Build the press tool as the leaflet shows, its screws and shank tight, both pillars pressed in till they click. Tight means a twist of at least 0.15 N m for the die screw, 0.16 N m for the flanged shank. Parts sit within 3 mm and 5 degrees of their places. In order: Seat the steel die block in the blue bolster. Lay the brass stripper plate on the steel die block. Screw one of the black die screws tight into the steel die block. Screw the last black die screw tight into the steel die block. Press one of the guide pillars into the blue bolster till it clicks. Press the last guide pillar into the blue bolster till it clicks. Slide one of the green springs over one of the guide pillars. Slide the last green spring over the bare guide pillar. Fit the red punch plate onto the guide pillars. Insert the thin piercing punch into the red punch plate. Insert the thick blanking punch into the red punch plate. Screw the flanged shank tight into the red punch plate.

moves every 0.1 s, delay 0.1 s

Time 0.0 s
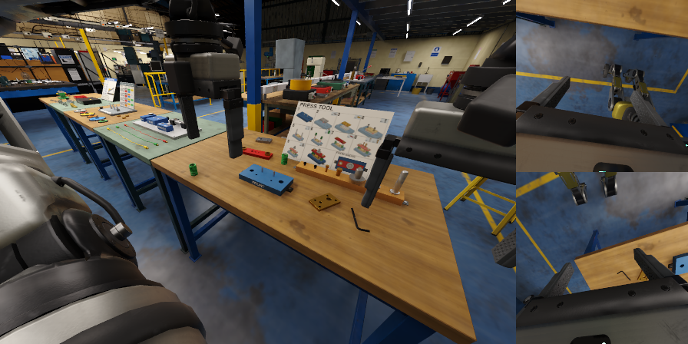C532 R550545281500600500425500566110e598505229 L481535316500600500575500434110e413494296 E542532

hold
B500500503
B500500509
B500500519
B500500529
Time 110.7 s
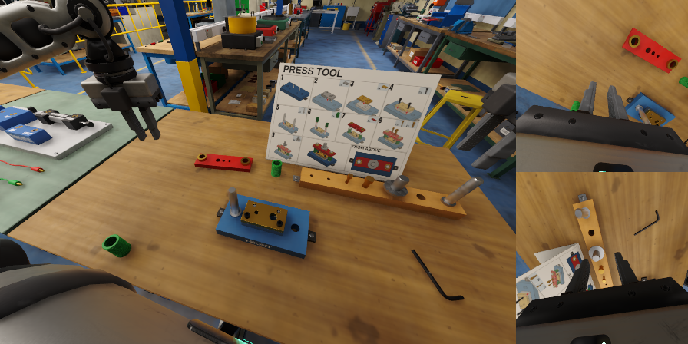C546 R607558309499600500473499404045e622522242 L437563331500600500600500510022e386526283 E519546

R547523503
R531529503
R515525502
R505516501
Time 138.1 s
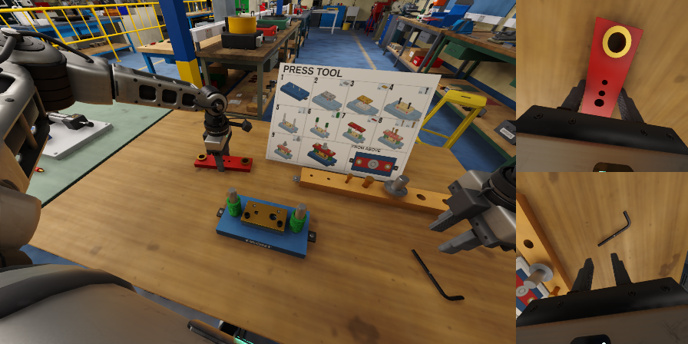C546 R589585280500600499473499404032e629533220 L472603352499600499485499401056e419521311 E519546

L529447489501533499500
R500500499 L539455486500544500500
L541469484500550500500
L539480481500551500500e523492506
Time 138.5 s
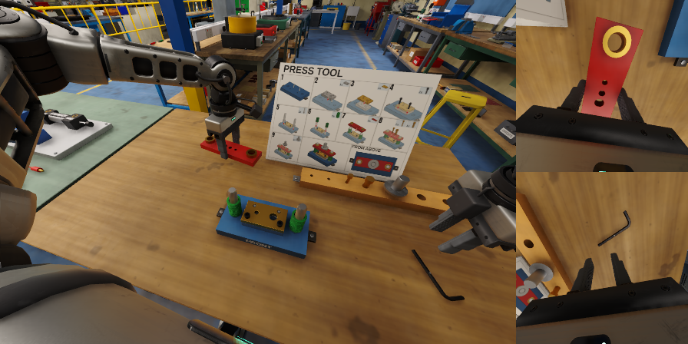C546 R589585280500600500473499404032e629533220 L484586348499600500438499421056e425515312 E519546

L537482479500551499500e522492505
L533482477501551499500e519494504
R499500501 L528483475501551500500e516493502
R494498511500499500500 L522484472500551500500e512494501
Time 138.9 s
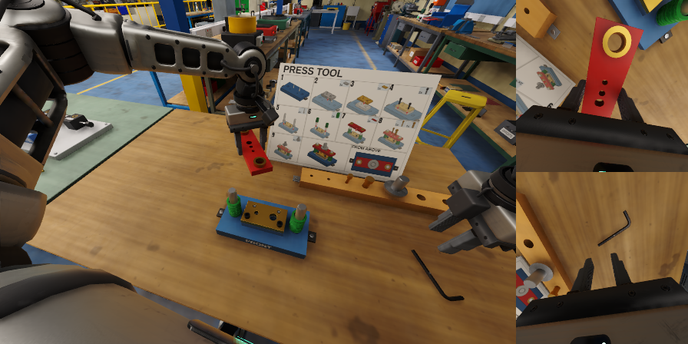C546 R589585280500600500473499404032e629534221 L499580339500600500401500486056e433513314 E519546

R489495524500497500500 L519483469500551500500e509494500
R482493537501495500500 L514483466500551500500e504494499
R477491547501494500500 L509483464500551500500e502495499
R474490552500494499500 L504483461500551500500e499495498
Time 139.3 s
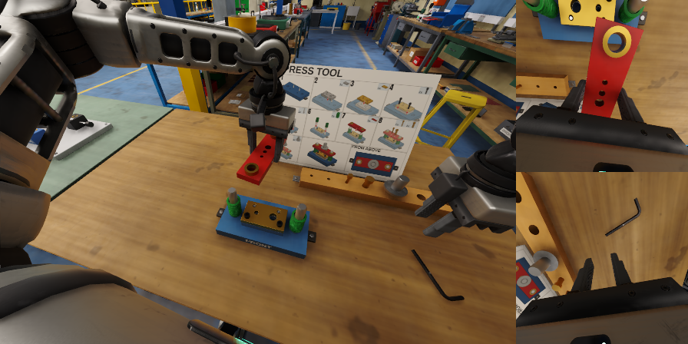C546 R584583289499600500477499403032e627533231 L506575327500600500414500551056e436511314 E519546

R474490554500494499500 L500484459500551500500e497495498
R474491554501494500500 L497485457500551500500e496496498
R475494552501494500500 L495487457499549500500e497496498
R479502544501495500500 L495495462499543500500e500499499
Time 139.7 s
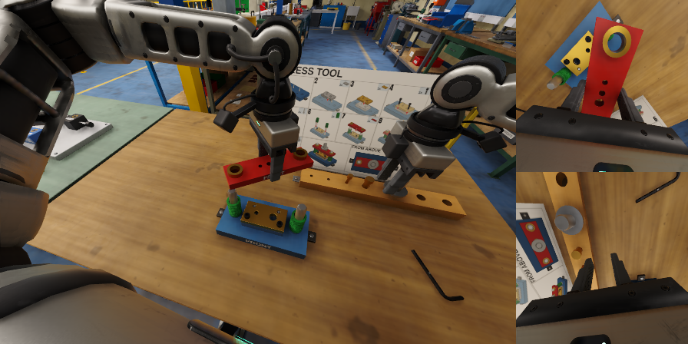C546 R572579315500600499487499401032e611531259 L506570308500600501483499599056e435510313 E519546

R484508533501496500500 L496501470500535500500e502500500
R492511519501497500500 L498506481500521500500e502502501
R497510508 L500506491500509500500
R500507502 L500504497
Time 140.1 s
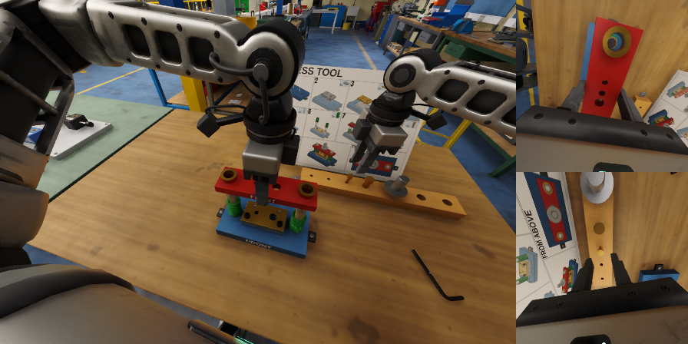C546 R566582327500600499492499400032e604531266 L505571297500600500525500597056e435510314 E519546

R500504500 L500501499
hold
L500497500
hold
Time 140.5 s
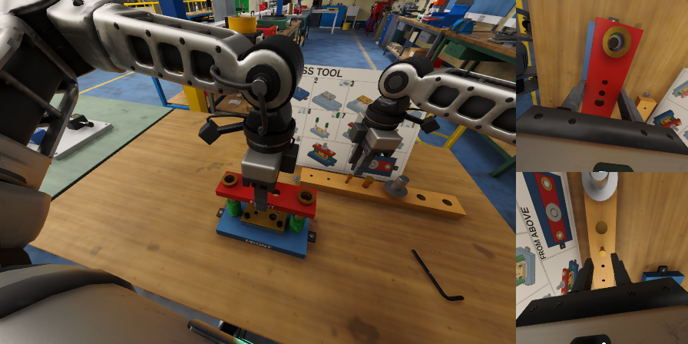C546 R566584327500600500492500400032e604532266 L505573297500600500527500596056e435511314 E519546

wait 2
L500502500499500500500
L500508501
L500508501
L500506500
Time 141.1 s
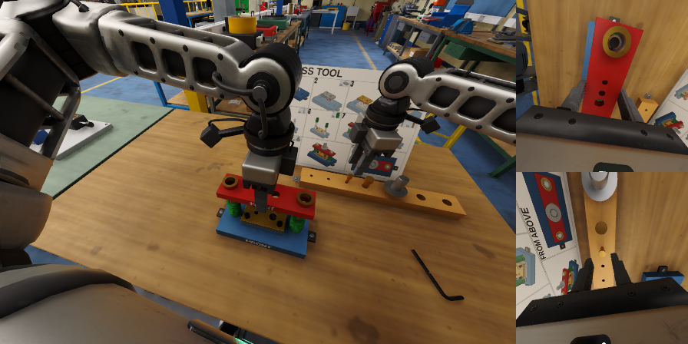C546 R566584327500600500492500400032e604533266 L505576297500600499527501596056e435513315 E519546

R500500499 L500511499
L500517499
L500515499
L500509499
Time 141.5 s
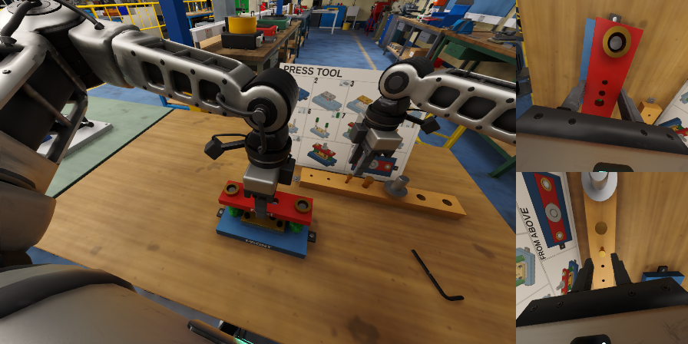C546 R566584327500600500492500400032e604533266 L505582297500600499527501596056e436516316 E519546

L500502500
hold
hold
R500511500
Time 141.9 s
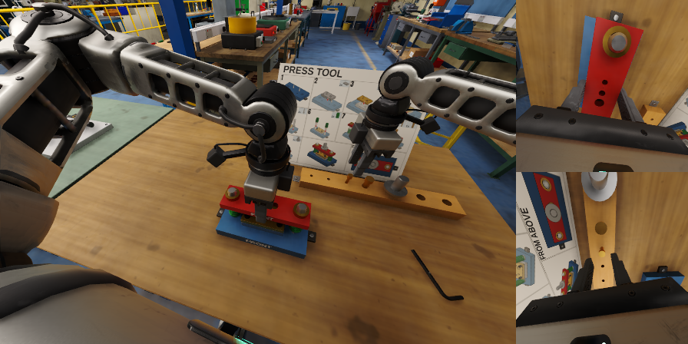C546 R566584327500600500492500400032e604533266 L505585297500600499527501596056e437518316 E519546

R501522499
R501522499
R500515500e500504500
R499508500
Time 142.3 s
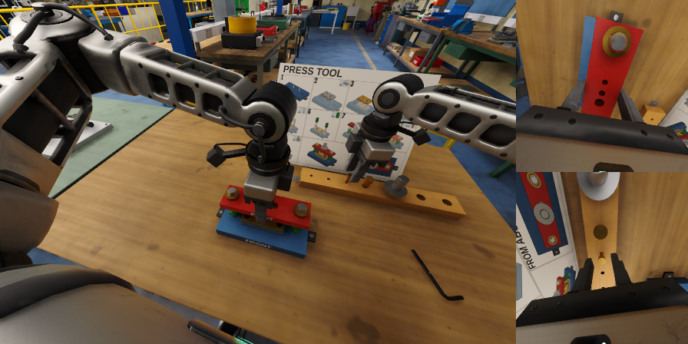C546 R566591327500600500492500400032e604536266 L505585297500600499527501596056e436518316 E519546

hold
hold
R500499500500500500468
hold
hold
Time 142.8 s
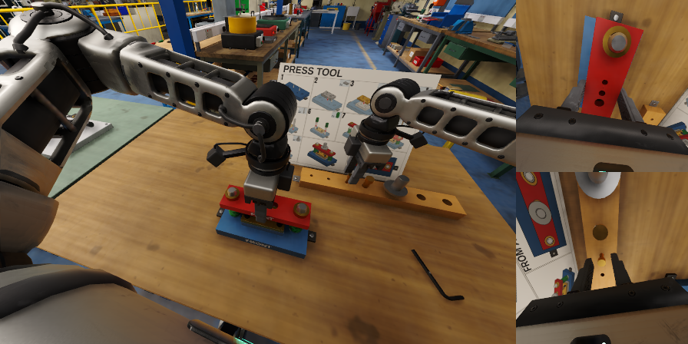C546 R566592327500600500492500400031e604536266 L505585297500600499527501596056e437518316 E519546

R500500500
hold
hold
L500502500500500500516
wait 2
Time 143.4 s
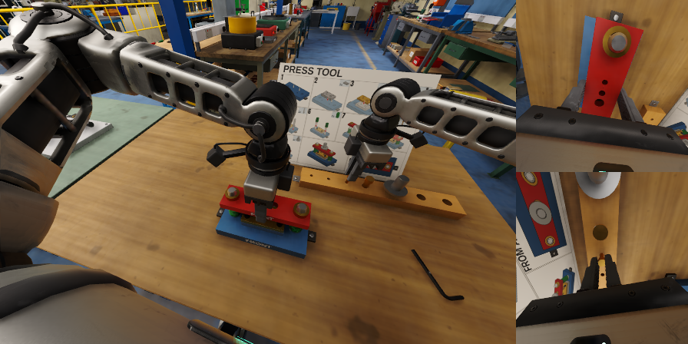C546 R566592327500600500492500400012e604536266 L505585297500600499527501596072e437518316 E519546

hold
R500492500 L500494499
R500479500 L500482500
R498463499 L496470506
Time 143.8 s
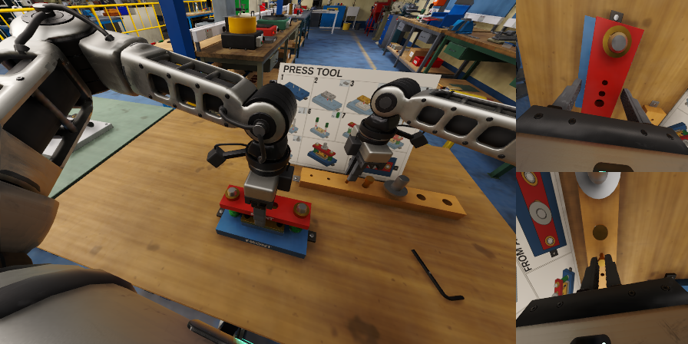C546 R566590327500600500492500400012e604534266 L505584297500600499527501596072e436516316 E519546

R494449498500499500500 L488463516e480483491
R484445494500498500500 L479471528e471490490
R470450487500498500500 L472488540e466502490
R457463482500497500500 L468505546
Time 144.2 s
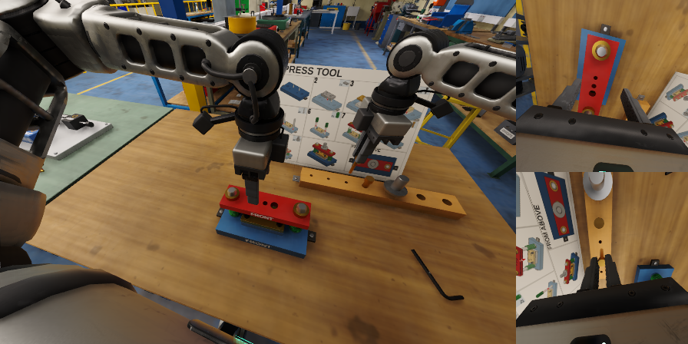C546 R561570325500600500494500400012e602525267 L499571306500600499527500596072e425513312 E519546

R449476478499495500500e483485510 L466513548
R445485476499495500500e479486512 L467515547
R443489475500495500500 L467515547
R442491475500495501500 L467516547
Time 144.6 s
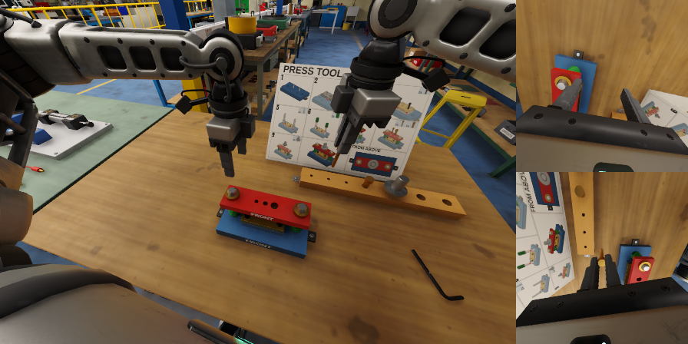C546 R542560317500600500499500400012e596519271 L487575323500600499527501596072e416518309 E519546

R442491475499495501500 L467516547
R443493476499495500500 L469515544
R442496475500495500500 L472513540
R449506478500496501500 L478510532
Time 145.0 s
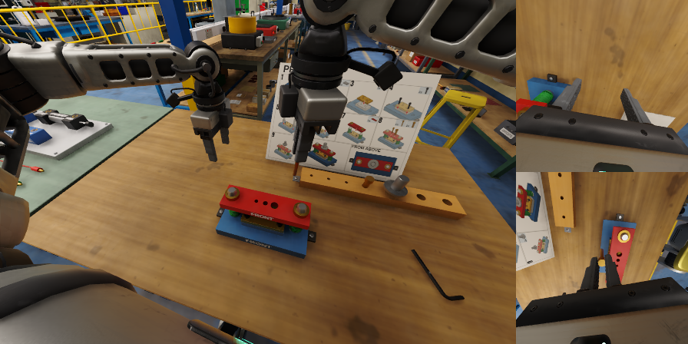C546 R518556306500600500507500400012e582516277 L472582343500600499527501596072e410523307 E519546

R463518484500497501500e475503508 L486507520
R479523490 L494503510
R491518496 L498501504501500500500
R497511499 L500500501
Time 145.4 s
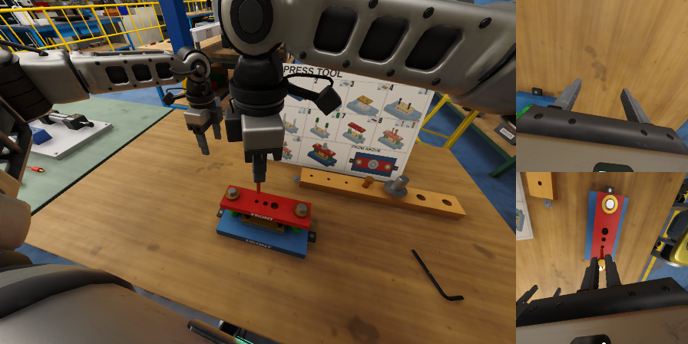C546 R501562298500600500511500401012e570517281 L466585353500600499527501596072e410525307 E519546

R500506500
hold
R501501501
hold
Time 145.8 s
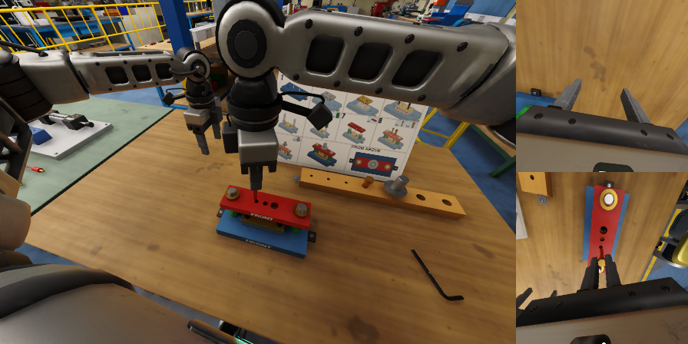C546 R500566298500600500511500401012e570519281 L465585353500600500527500596072e410526307 E519546

R500501500
hold
R500500500
hold
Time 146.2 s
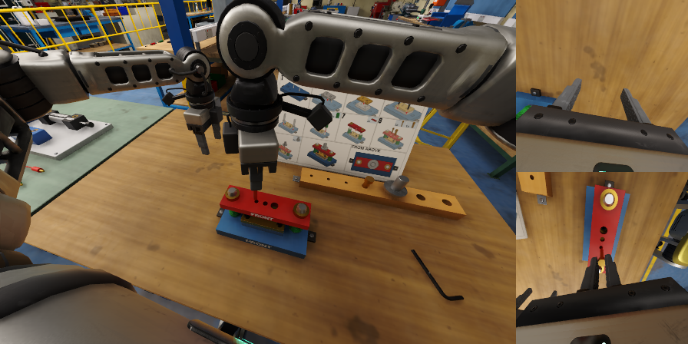C546 R500566298500600500511500401012e570519281 L465585353500600500527500596072e410526307 E519546

hold
R501505501499500499500
R501511501
R501514501
R500515500
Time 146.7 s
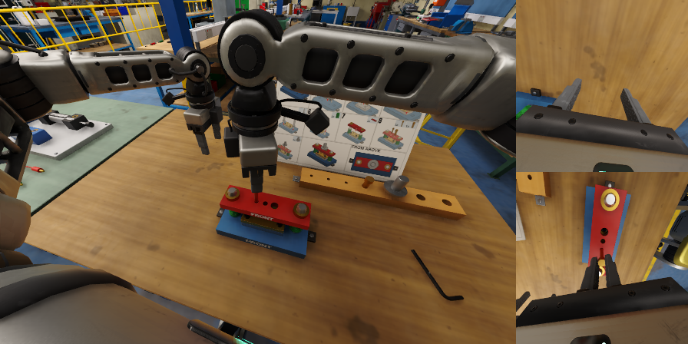C546 R500569298501600499511499401012e570520282 L465585353500600500527500596072e410525307 E519546

R500520500
R500525500
R500522500
R500516500
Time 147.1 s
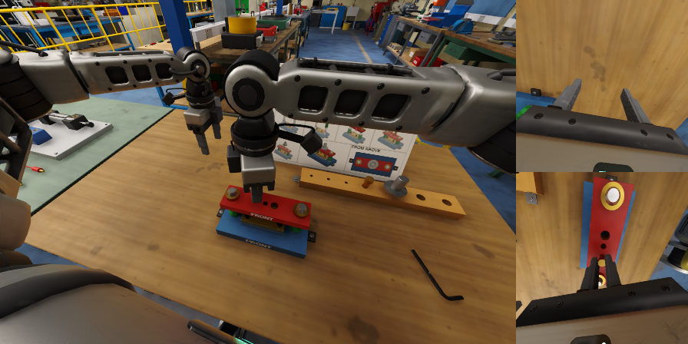C546 R500579298501600499511499401012e570526282 L465585353500600500527500596072e410525307 E519546

R500508500
hold
hold
R500501500499499500513
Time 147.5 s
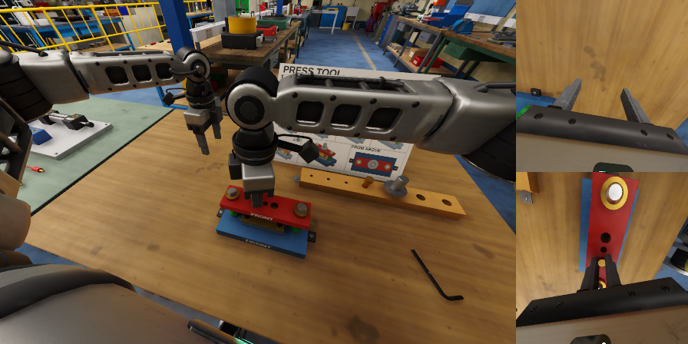C546 R500581299500600499511499401012e570527282 L465585353500600500527500596072e410526307 E519546

hold
R500500500500500500500
hold
R501493500
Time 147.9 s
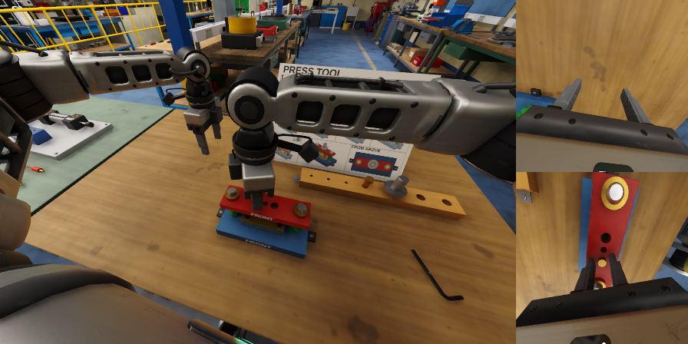C546 R500581299500600498512498401025e570527282 L465585353500600500527500596072e410526307 E519546

R501481500
R512475504500499500515e509484496
R530476510500498500500
R546484515500497500500
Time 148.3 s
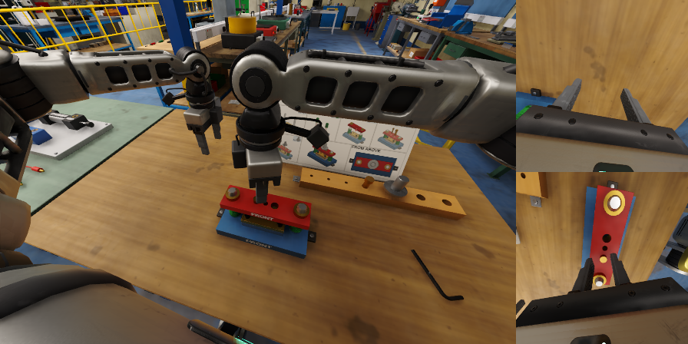C546 R507572301501600499513499401040e575522281 L466585353500600500527500596072e410526307 E519546

R554494517500496500500
R556502518500496500500
R557505518500496500500
R557506518501496500500
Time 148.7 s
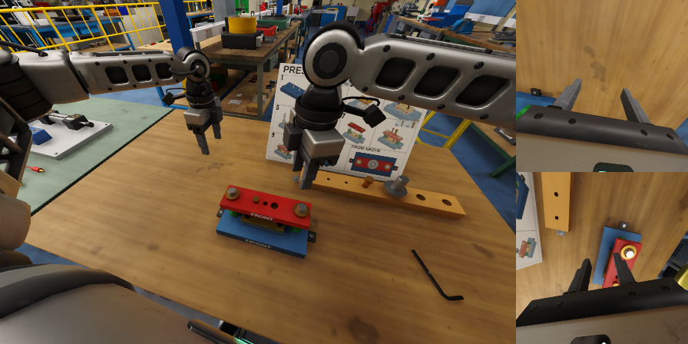C546 R530572308500600499519499402040e592525274 L465585353500600500527500596072e410526307 E519546

R557506518501496500500e532505479
R556506517500495500500e527503480
R556506518500495499500e523503481
R556507518500496499500
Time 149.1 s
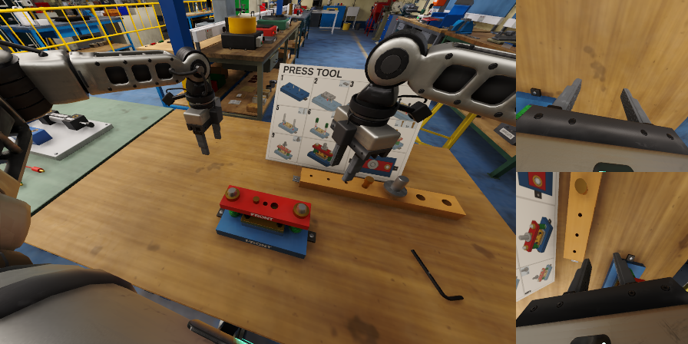C546 R551574315500600499525499403040e602526267 L465585353500600500527500596072e410526307 E519546

R556509518500496500500
R549513515501496500500
R537516512
R523516507
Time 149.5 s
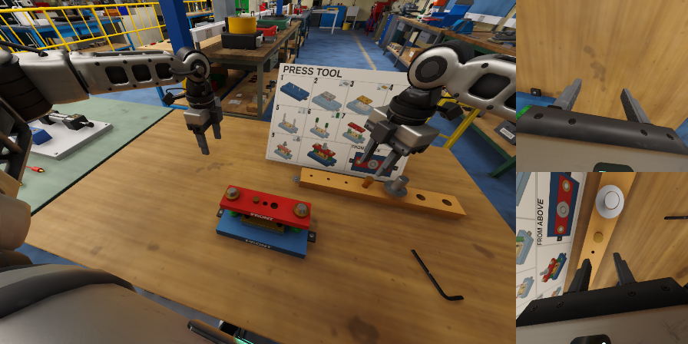C546 R575579323500600500530500405040e610530260 L465585353500600500527500596072e410526307 E519546

R511513504500499500500
R503509501
R500505500
hold
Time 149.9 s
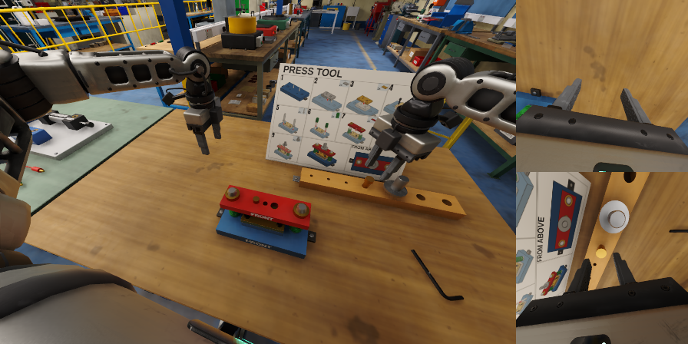C546 R578583323499600500531500405040e611532260 L465585353500600500527500596072e410525307 E519546

R500501500
hold
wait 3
R500511501
R500522502
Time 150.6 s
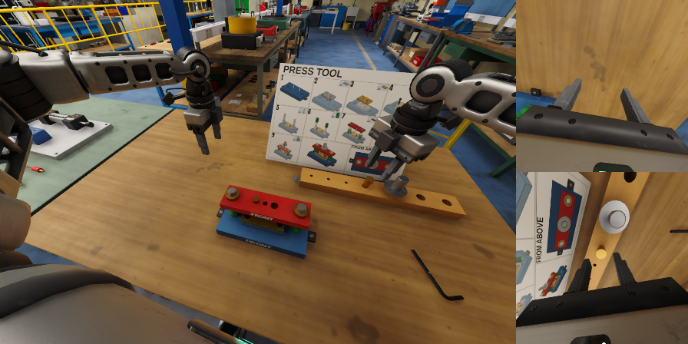C546 R578584323500600500531500405040e611532259 L465585353500600500527500596072e410525307 E519546

R499523501500499499500
R500516500
R500508500e500500500
R500503500
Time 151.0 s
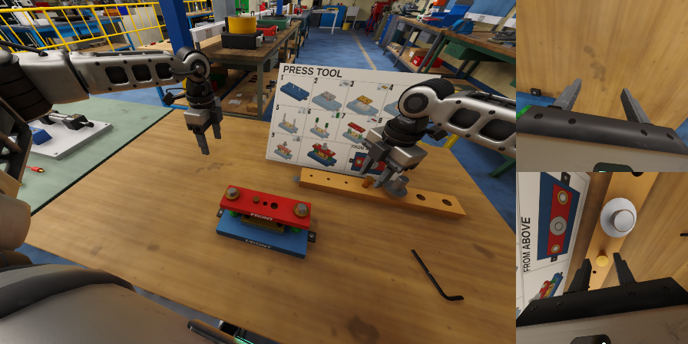C546 R577592324501600500532500405040e610536260 L465585353500600500527500596072e410525307 E519546

hold
R500500500500500501460
R500500500
hold
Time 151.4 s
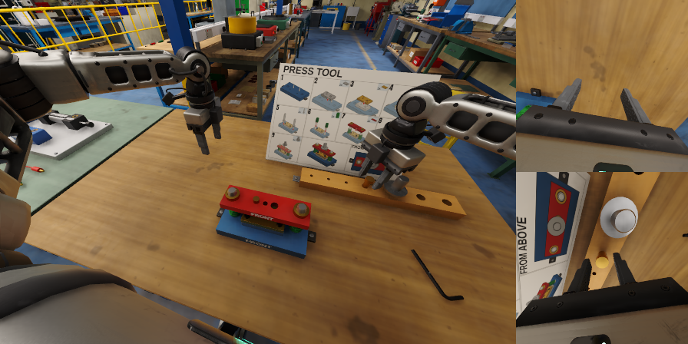C546 R578593324500600500532500405029e611536260 L465585353500600500527500596072e410525307 E519546

hold
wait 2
R500486500
R500471500
R497454499
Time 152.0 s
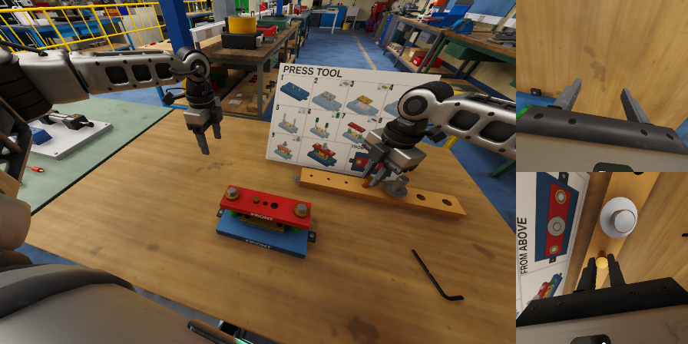C546 R577591324500600500531500405021e611535260 L465585353500600500527500596072e410525307 E519546

R492445497
R480446492e493473505
R466456486e491476506
R453472481e489483508
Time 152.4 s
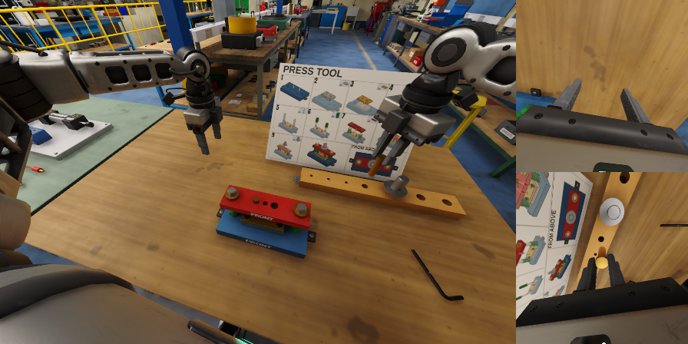C546 R574570322500600500531500405021e609526260 L465585353500600500527500596072e410525307 E519546

R445486478500499500500
R442493477500498500500
R442494477500496500500
R442494476500495500500
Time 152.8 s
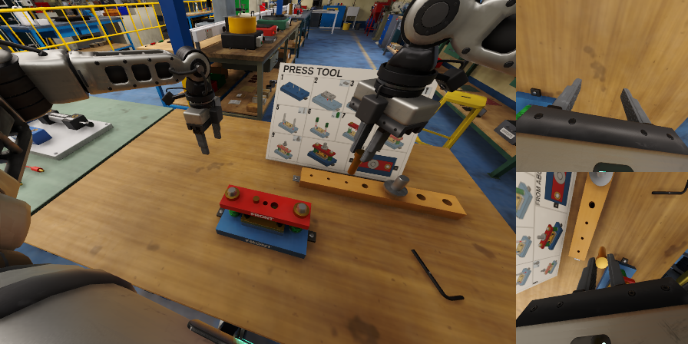C546 R552562313500600500533500406021e603520265 L465585353500600500527500596072e410525307 E519546

R442495476499494501500
R441496477499493501500e467491519
R443498477500492501500e463490518
R452504480500493500500
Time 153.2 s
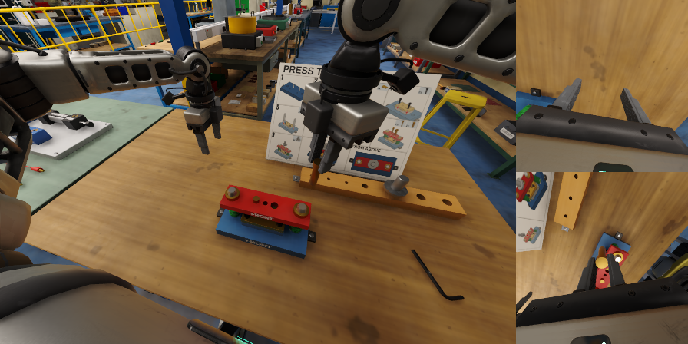C546 R524559302500600500542500409021e587516275 L465585353500600500527500596072e410525307 E519546

R463511485500494500500
R479513492
R492511496500499501500
R499507499
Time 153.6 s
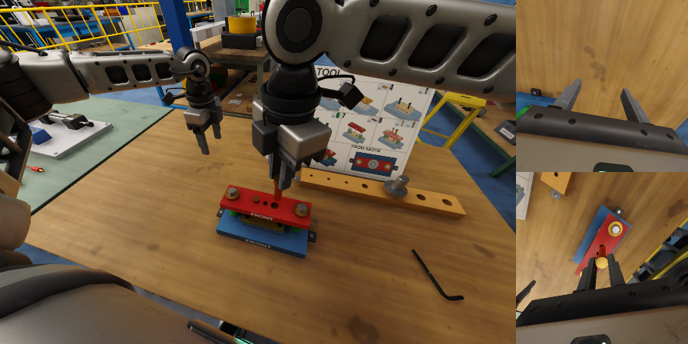C546 R511563296501600500548500413021e580517278 L465585353500600500527500596072e410525307 E519546

R500504500
hold
R500501500
hold
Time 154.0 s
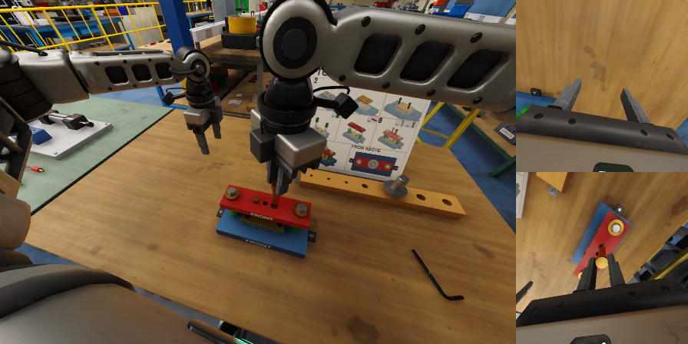C546 R510565296500600500549500413021e580518278 L465585353500600500527500596072e410525307 E519546

hold
hold
R500506500
R500512501500500501500
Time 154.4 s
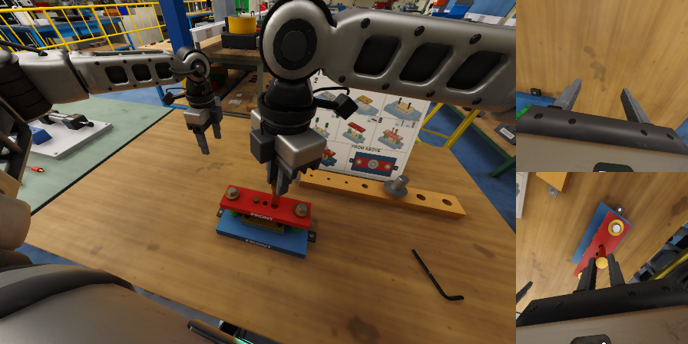C546 R510566296500600500549500413021e580519279 L465585353500600500527500596072e410525307 E519546

R500515501
R500514500
R500520499
R500526500
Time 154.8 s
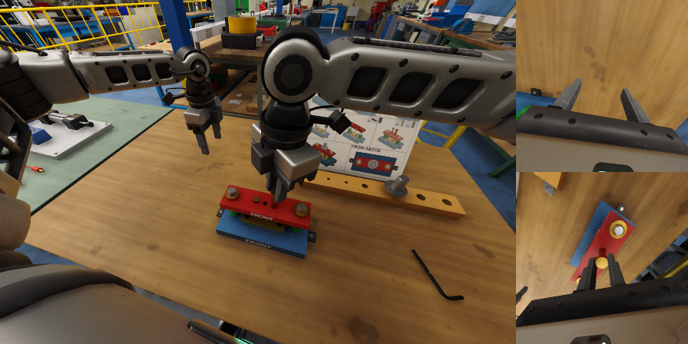C546 R510572296499600500549501413021e581522279 L465585353500600500527500596072e410525307 E519546

R500524500
R500517500e502505500
R500508500
hold
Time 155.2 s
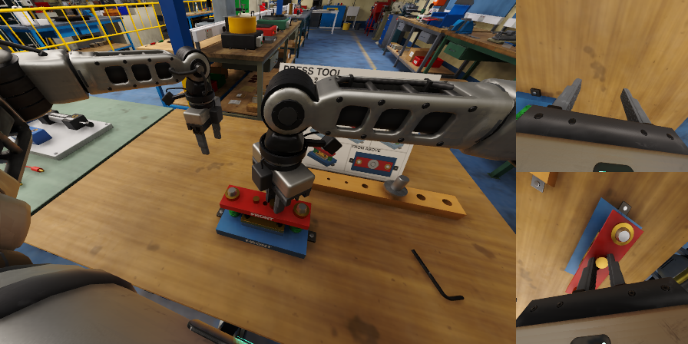C546 R510581296499600500549501413021e581526279 L465585353500600500527500596072e410525307 E519546

hold
R500501500500500500511
hold
hold
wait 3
